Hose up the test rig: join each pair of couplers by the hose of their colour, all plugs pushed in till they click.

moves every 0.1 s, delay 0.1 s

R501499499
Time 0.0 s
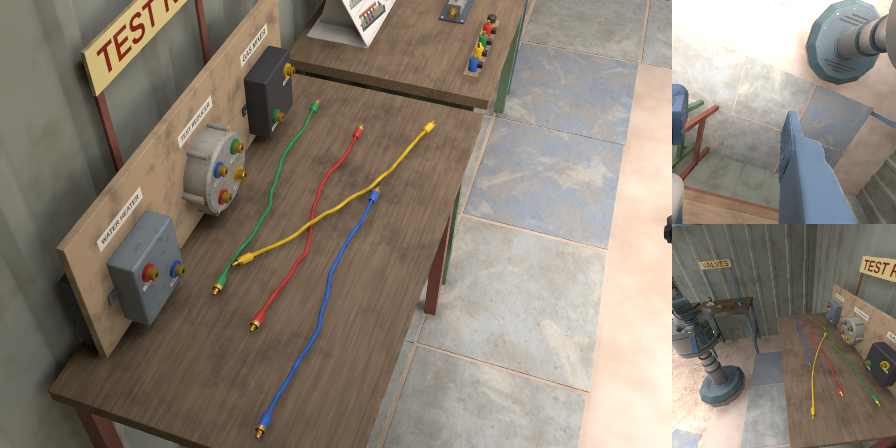C547 R665773483500600500475500403090e688638423

B502499500
B505496500
B511492499
B517488498
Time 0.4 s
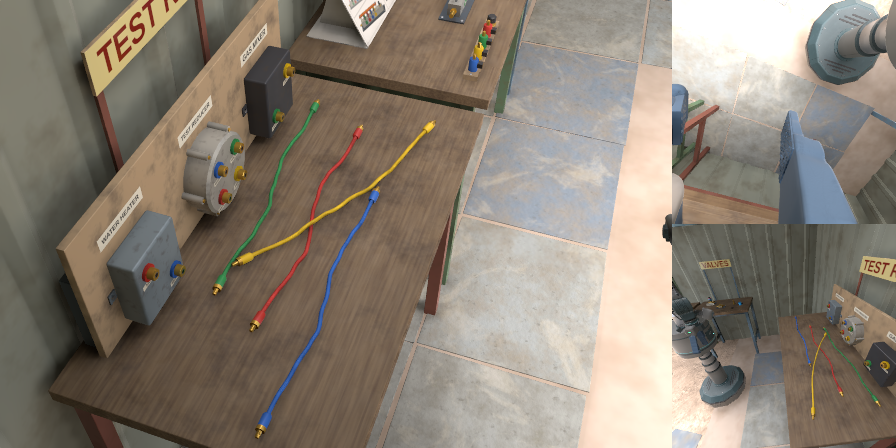C547 R664773485500600500475500403090e686638425

B523484498
B528480498
B533477497
B538474496
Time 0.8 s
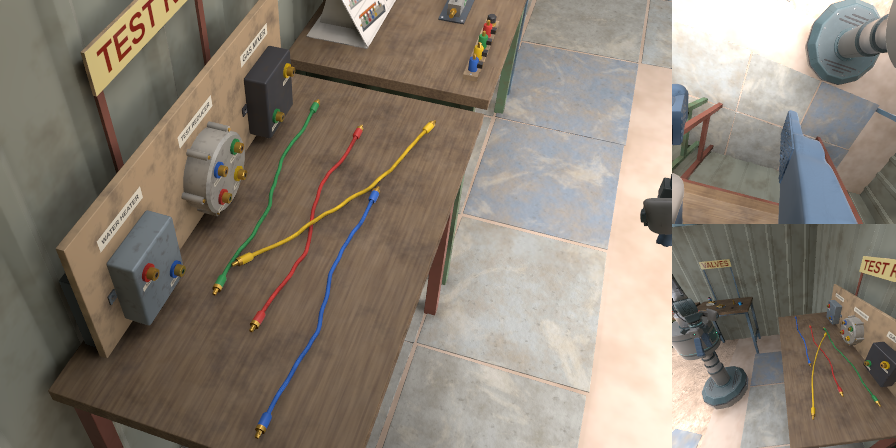C547 R656774496500600500474500403090e678638436

B542470496
B546467496
B550465496
B553463495
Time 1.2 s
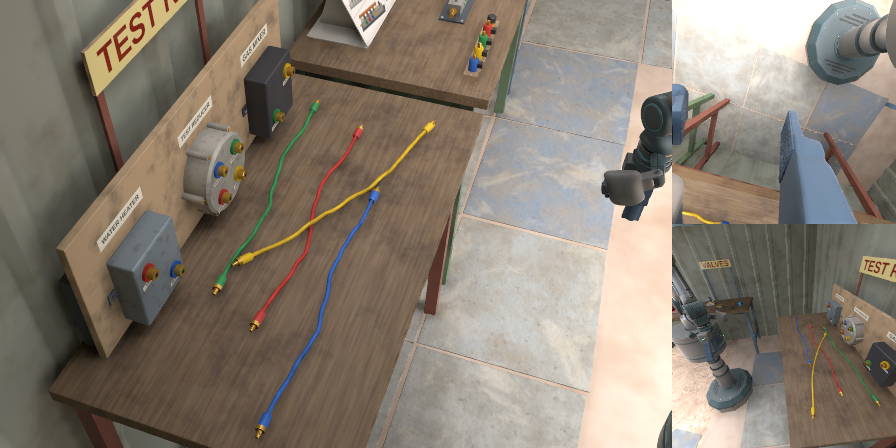C547 R642774515500600500473500404090e664638455

B556461496
B560459495
B561457494
B561457494
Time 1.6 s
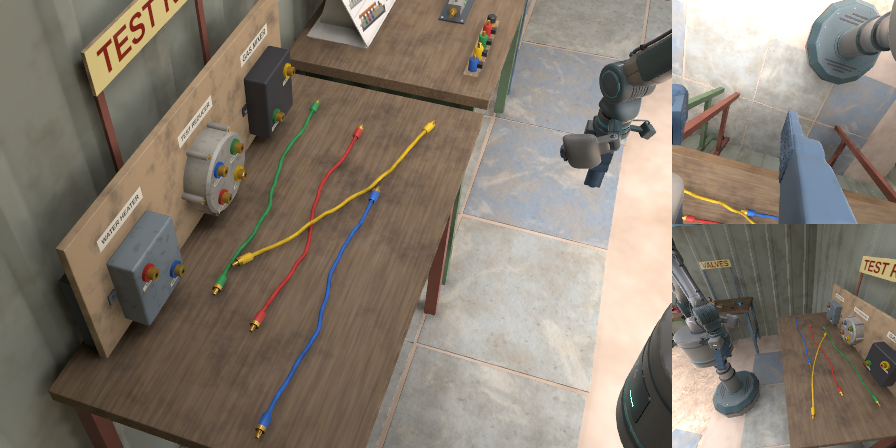C547 R625773539500600499471500404090e643639480

B560457494
R502500499 B560457494
B559457494
B558457495
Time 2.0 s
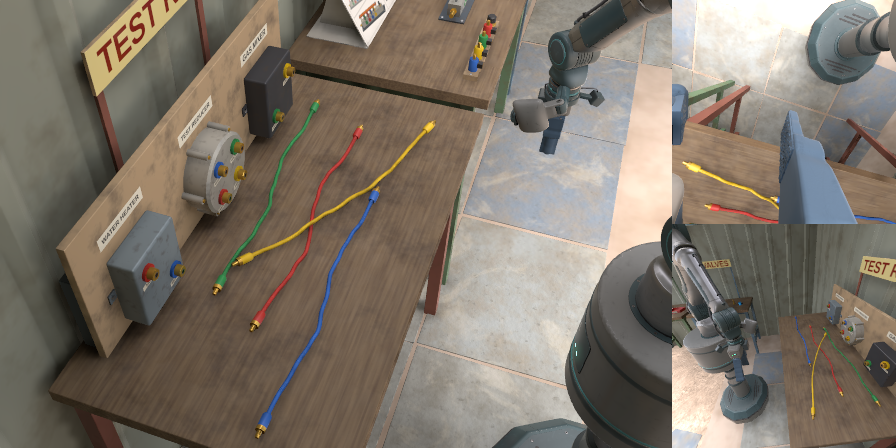C547 R608773564500600500470500405090e625639505

B557459495
B556461495
B553463495
B550465496
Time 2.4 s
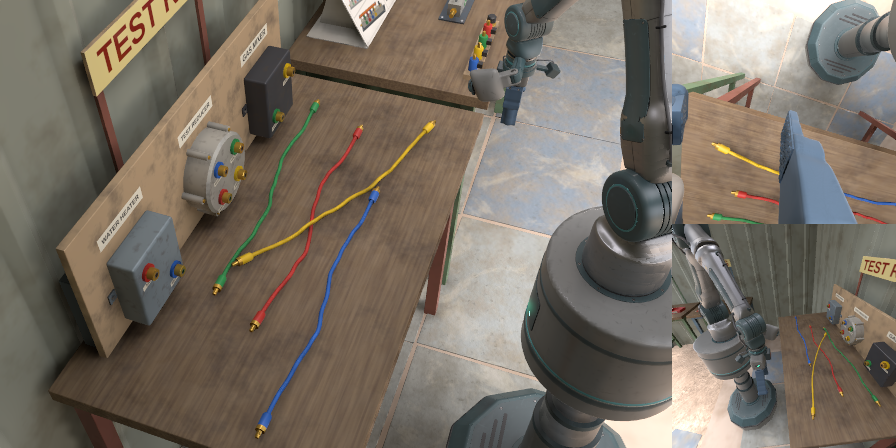C547 R592773588500600500468500405090e608639529

B546468496
B545471497
B539473496
B532477497
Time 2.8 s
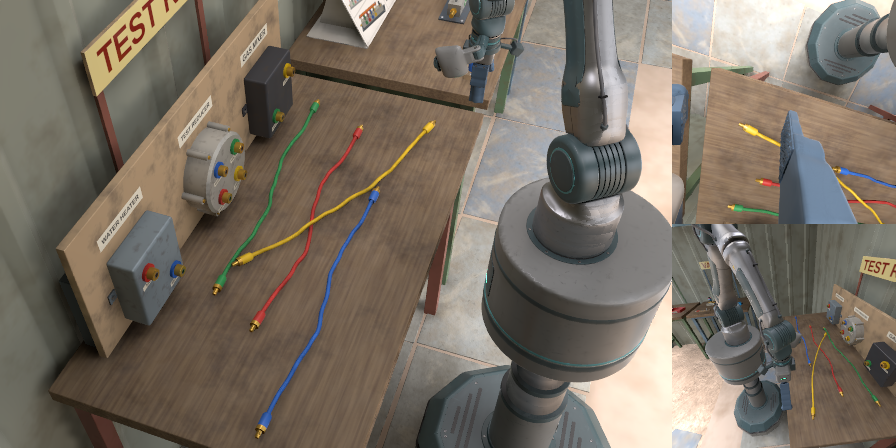C547 R579773607500600499467499406090e598638546

B527480497
B522484498
B516488498
B510492499
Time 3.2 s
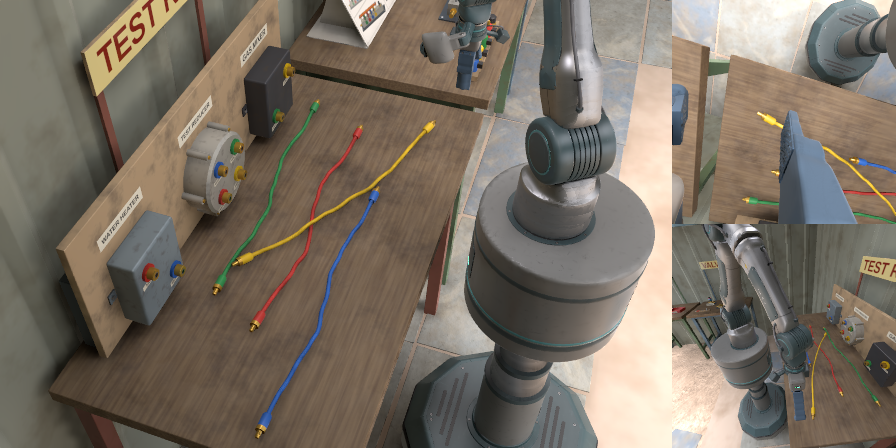C547 R573773617500600499467499406090e591638556

B505496500
hold
hold
hold
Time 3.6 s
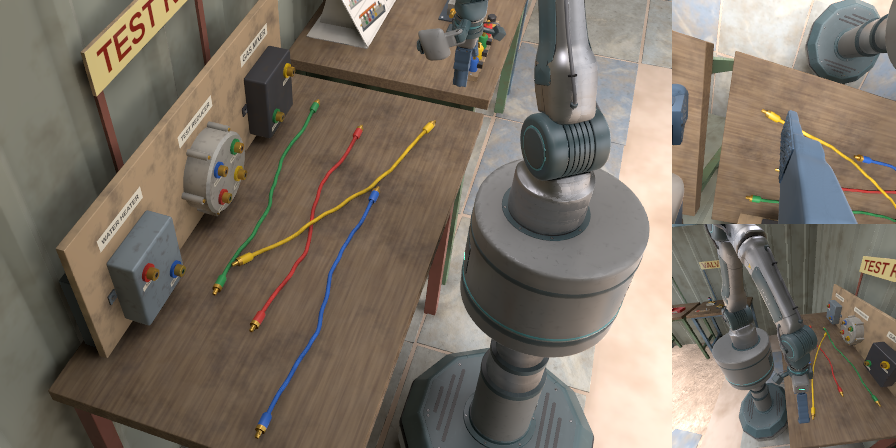C547 R573773618500600500467500406090e590638557

hold
hold
R501505499e500504499
R501512498e500511499
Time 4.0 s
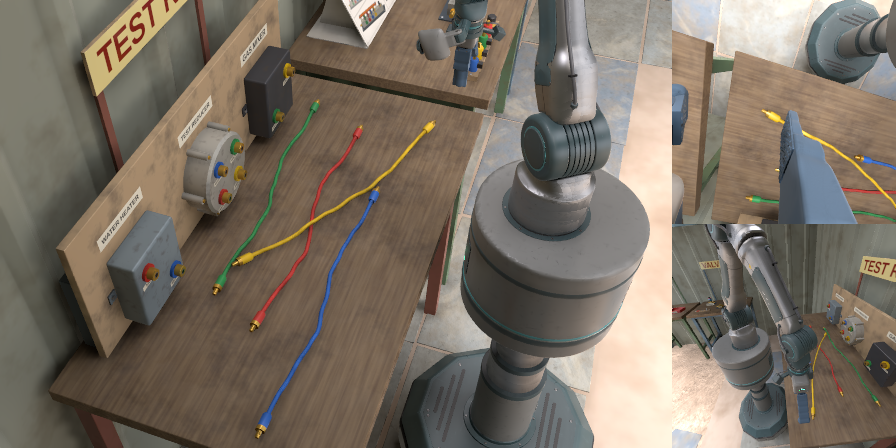C547 R573774618500600500467500406090e590639558

R501520498e500518499
R500524499e500522500
R500527499e499524502
R500525499e500522500
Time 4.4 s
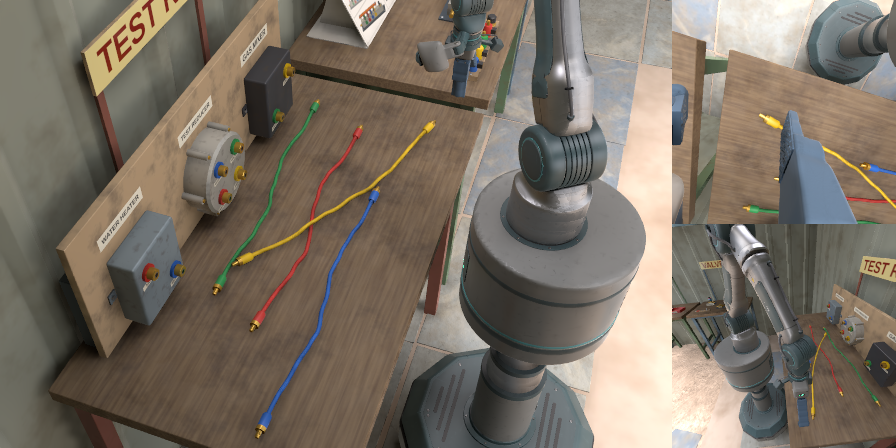C547 R573784618500600499467499406090e590648558

R501523499e500521499
R501521499e501521499
R501521499e500520498
R500522499e500521499
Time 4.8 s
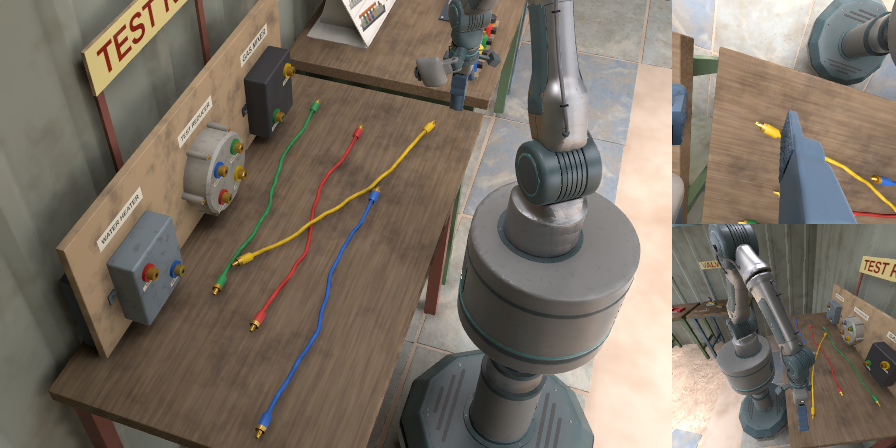C547 R573793618500600499467500406090e590657559

R500522498e500521499
R501521498e501520498
R501521499e501520498
R501519499e501520497
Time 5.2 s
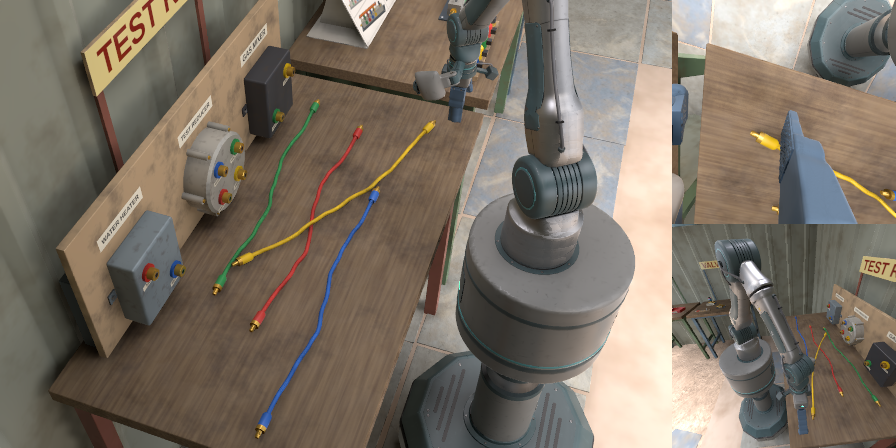C547 R573802618500600500467500406090e590666558

R500514499e501517495
Re501509495
hold
hold
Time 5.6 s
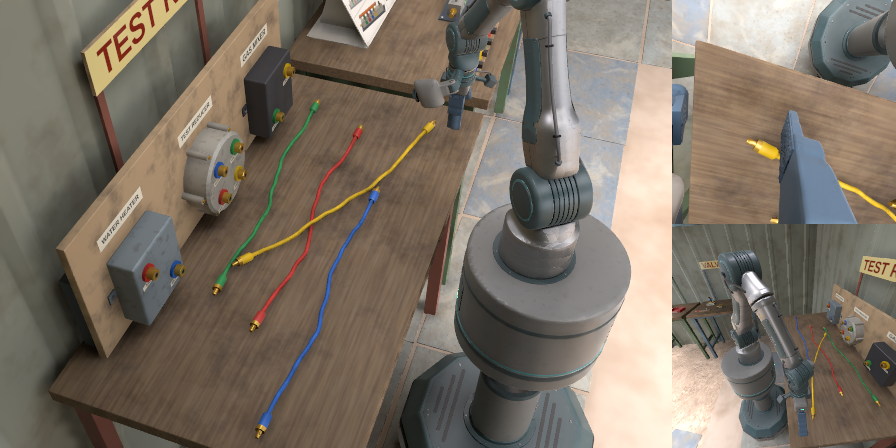C547 R573805618500600500467500406090e590671557

R501502499
hold
R500501499500500500460
R491499501500499500460
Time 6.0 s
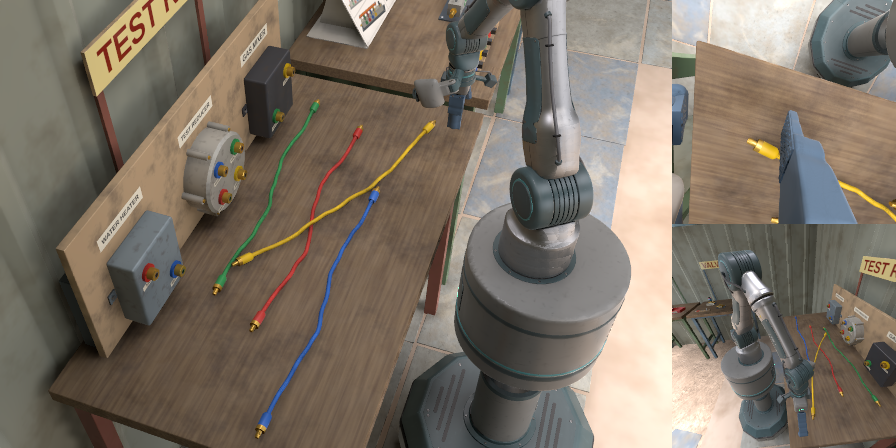C547 R573805618500600499467500406090e590671557

R480497505500496500460
R467496509501488501460
R458495513501480502473
R453496514500474503500
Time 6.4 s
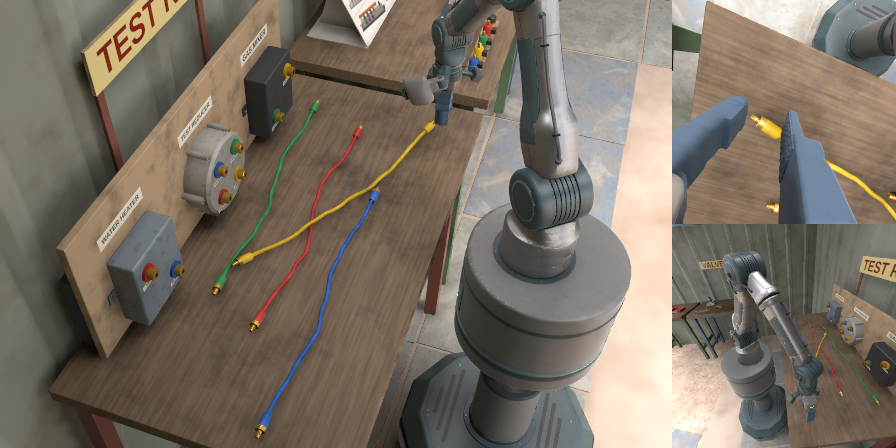C547 R560804622499600500483500402028e585672559

R453497514500471503500
R454498513500470503500
R454498513500470503500
R454499513500470504500
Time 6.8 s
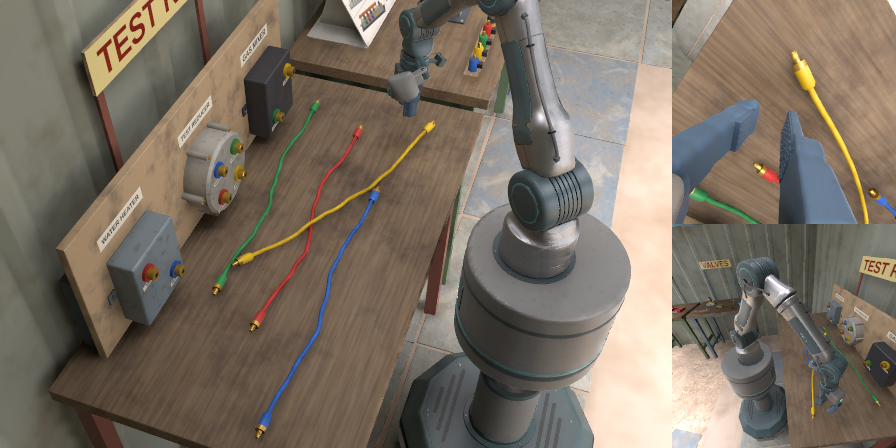C547 R540802628496600498526499403028e576678564

R454500513499470504500
R454500513499470503500
R454501513499471503500
R454501512499471503500
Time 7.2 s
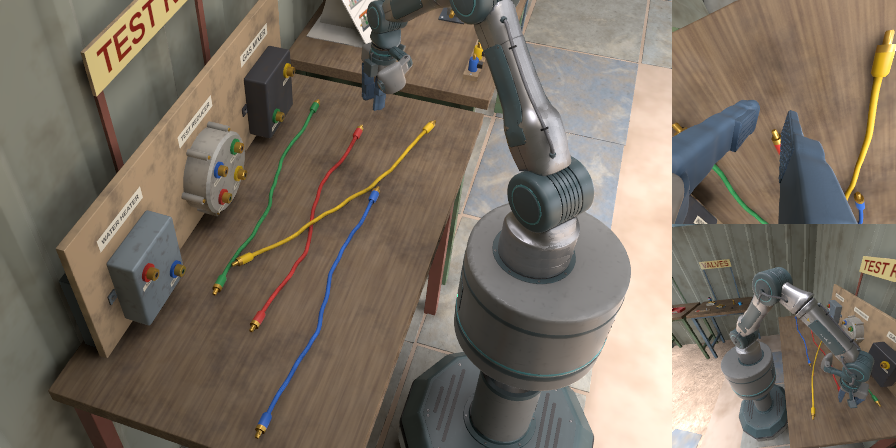C547 R520802634494600494565499424028e566687570

R455501512499470502500
R455501513498470502500
R456502512498472502500
R459502512499479502500
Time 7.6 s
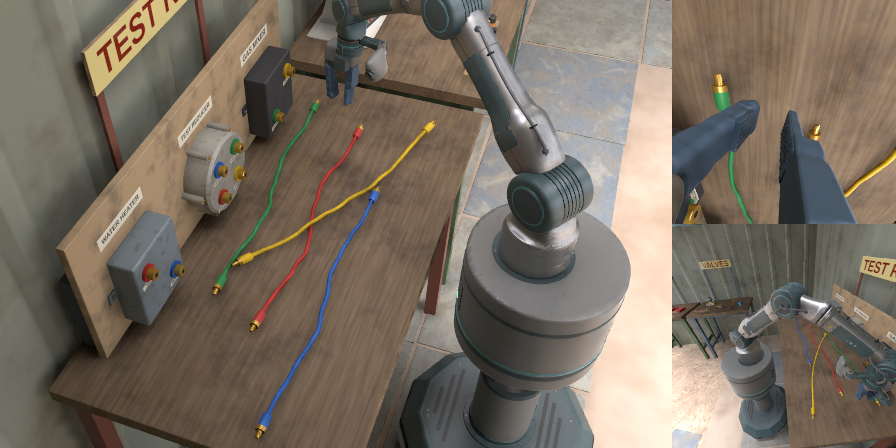C547 R500803640496599488591499459028e555701577

R462502510500486501500
R471502508500493501500
R481503505
R492502502
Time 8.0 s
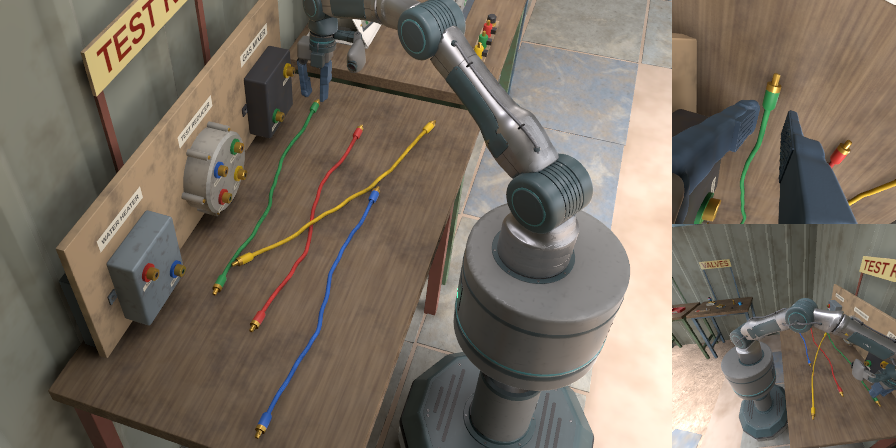C547 R487804644497599486596499471028e547713581

hold
hold
hold
hold
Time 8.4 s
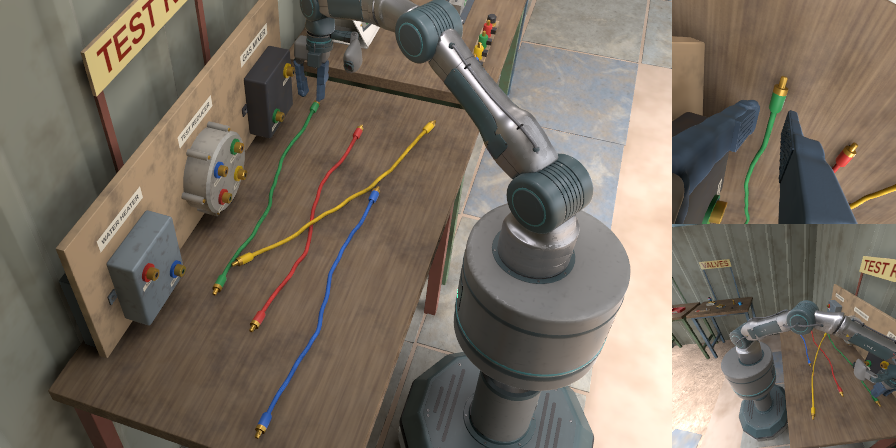C547 R487804644496599486596500471028e547714581

hold
hold
R501500498
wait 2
R501507500
R501514500
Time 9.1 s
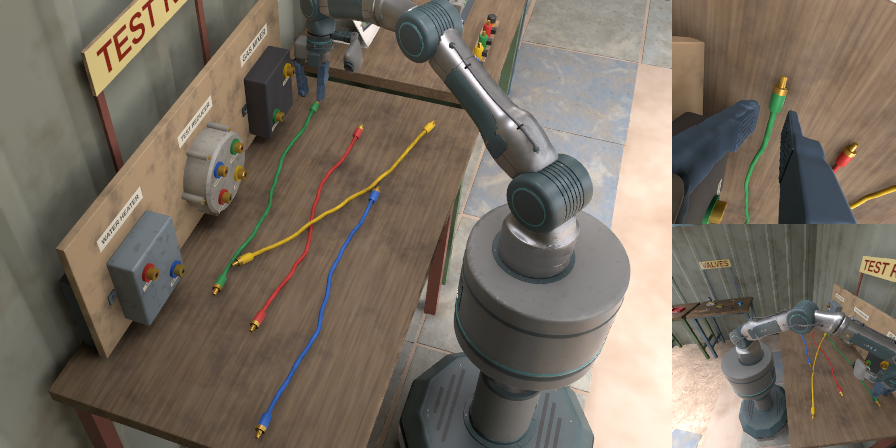C547 R487804644496599486596500471028e547714581

R501519500
R501518499
R501516498
R501513498
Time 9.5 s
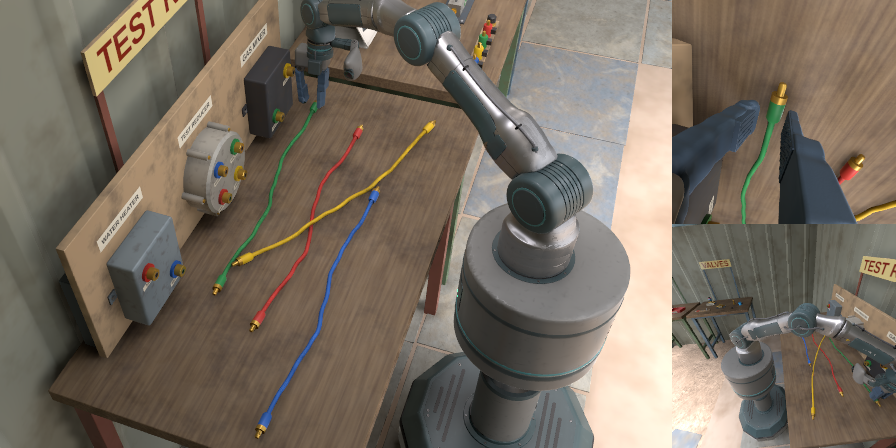C547 R487812644496599486596500471028e546717583

R500509498
R500506499
R500503499
hold
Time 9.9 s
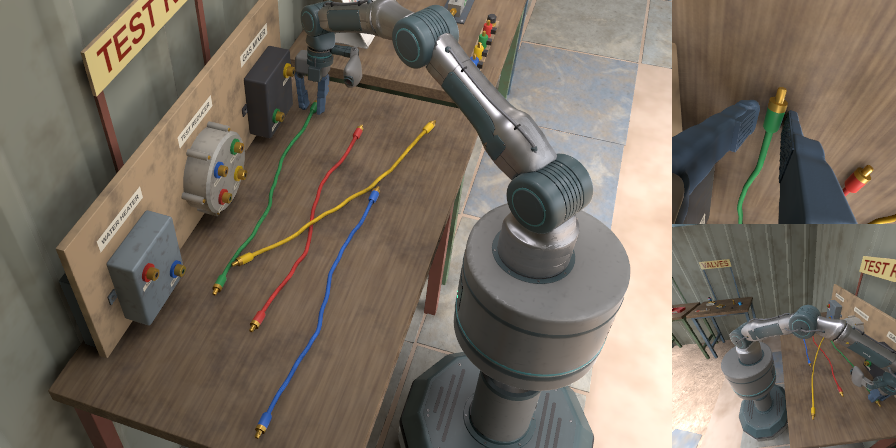C547 R487815644496599486596500471028e545718583

R501501498501500500471
hold
hold
hold
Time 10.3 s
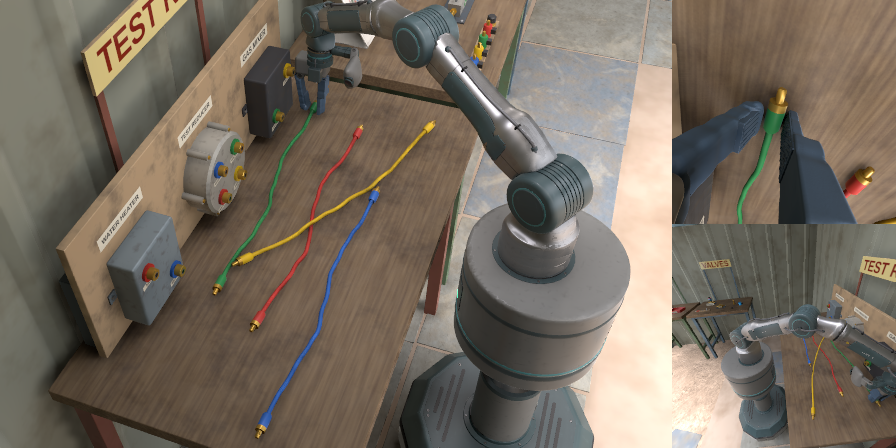C547 R487815644496599487596500471017e545718583

hold
hold
hold
hold
R510496495
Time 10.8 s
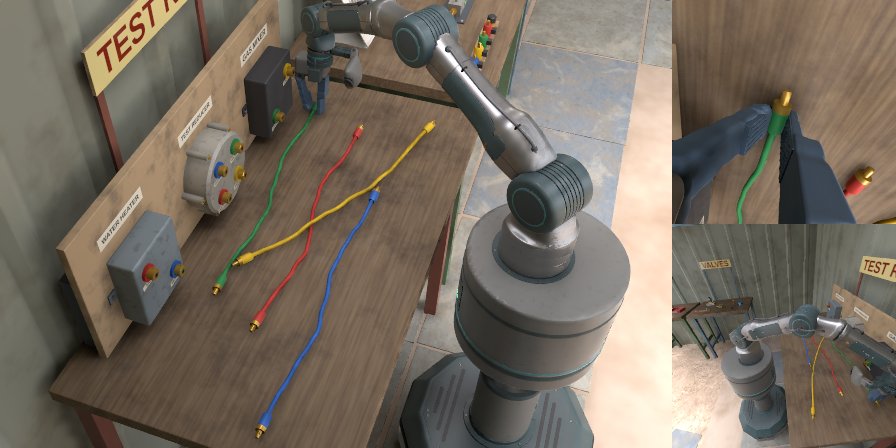C547 R487815644496599487596500471016e545718583

R520492491500501500500
R530491487500503501500
R536495484500504500500
R534501484500504500500
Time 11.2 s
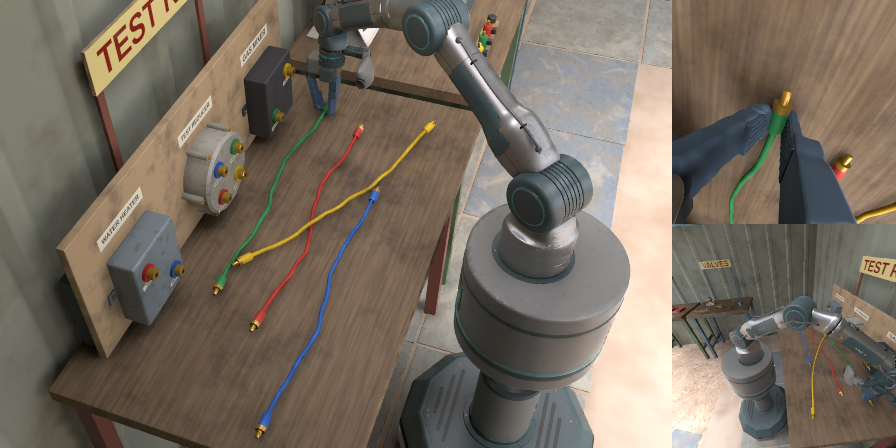C547 R498813640495599488595501467016e552705579

R528504487500503499500
R519506491499502499500
R511507495499501500513
R505504497500500500500
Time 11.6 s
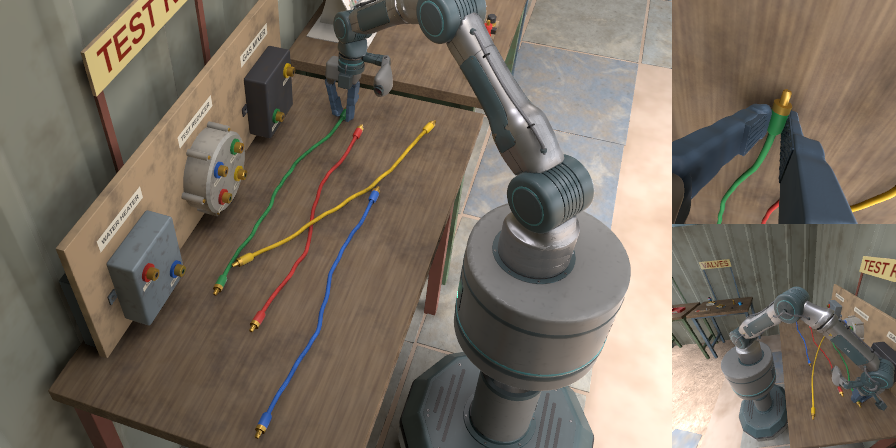C547 R506815636495599487593500464016e556700578

hold
R501501499
hold
hold
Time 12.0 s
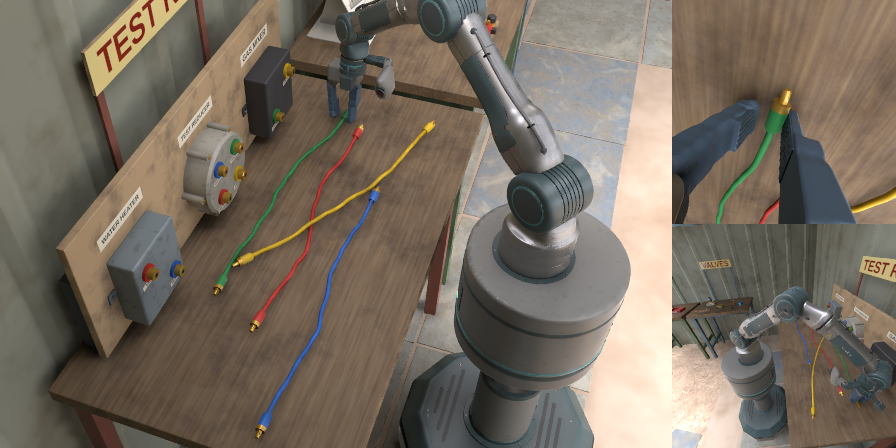C547 R507815636495599487593500464029e556700578

R502491498
R502482496500502500500
R502479493500511500500
R502483490499521499500
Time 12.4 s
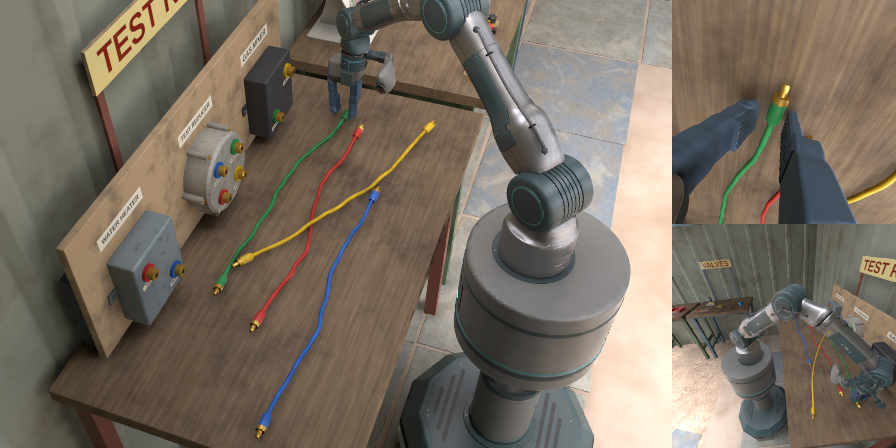C547 R507809635494599488591500458029e558696575

R502489491498528499500
R501494494498532499500
R501497495498534499500
R500496494498534500500
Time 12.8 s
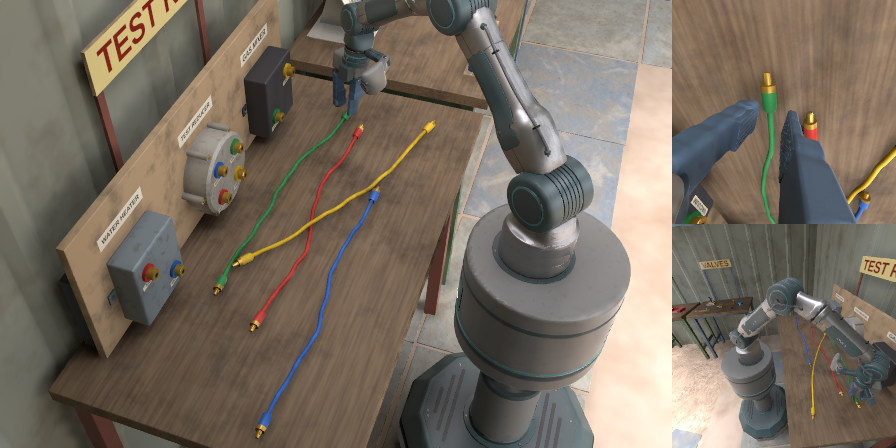C547 R508806632491599489563497423029e560692573

R501497493498533500500
R501497494498533500500
R500498494498534501500
R500498494498534501500
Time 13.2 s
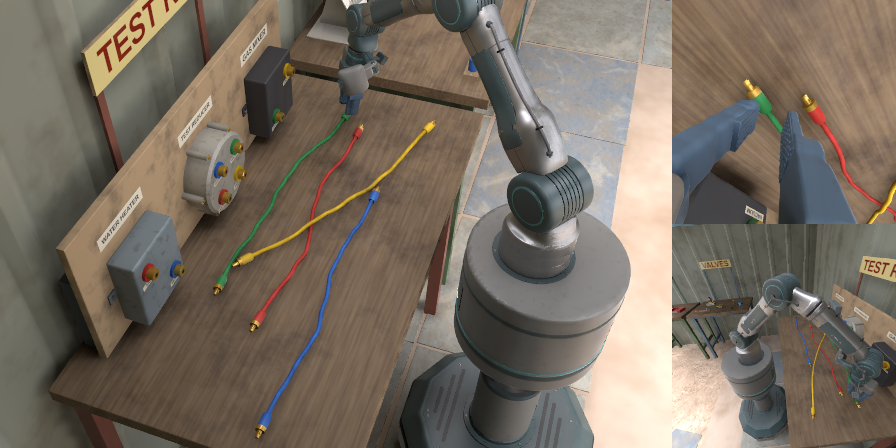C547 R508805630486599492519495402029e563688570

R501498494498534501500
R501498494498534501500
R501498494498533502500
R500498494499533502500
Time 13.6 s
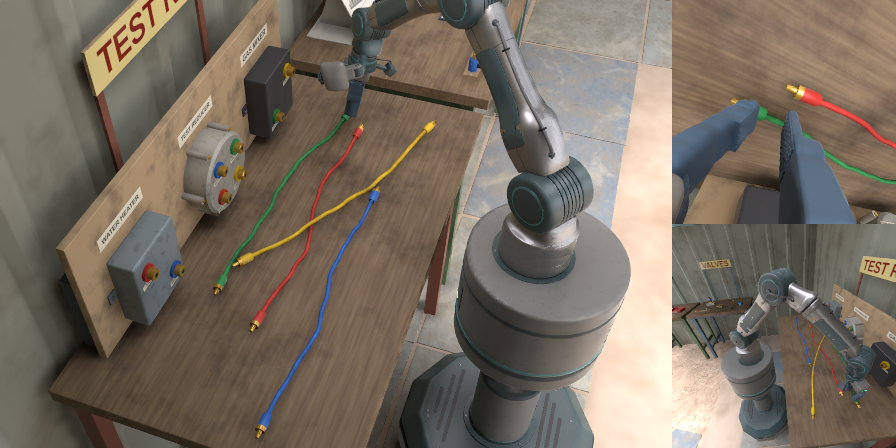C547 R508803628481598497469491405029e565684566

R500499493499534502500
R500499493499534502500
R501500494499534502500
R502500495499534502500
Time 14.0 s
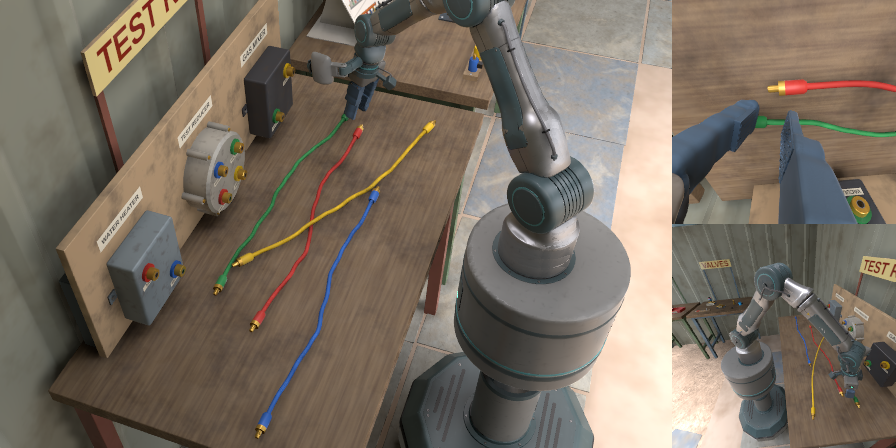C547 R508803626479598505428489432029e566681562

R502500494500534502500
R501499494500533502500
R501499494501533502500
R502501494501534502500
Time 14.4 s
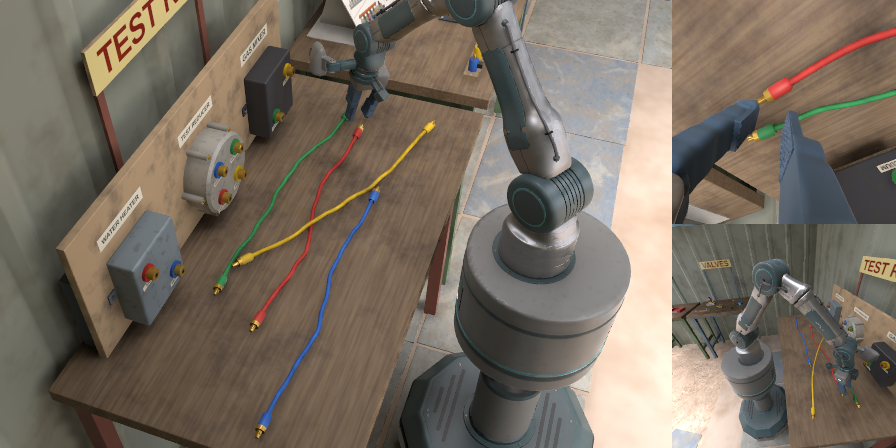C547 R508803624482597515404486474029e566678558

R502501494501533502500
R502500494501532502500
R502500495501527502500
R501501494501522501500
